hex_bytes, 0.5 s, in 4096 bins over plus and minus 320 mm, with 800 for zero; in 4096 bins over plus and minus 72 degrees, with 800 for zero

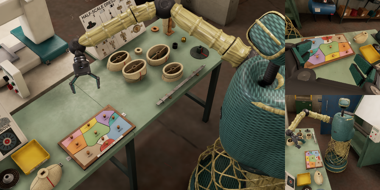R -309 1219 1078, 20 63 -75, -97 1 -24, 112. Camera 2176, -2 76 65, 100 2 0

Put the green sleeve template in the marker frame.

done
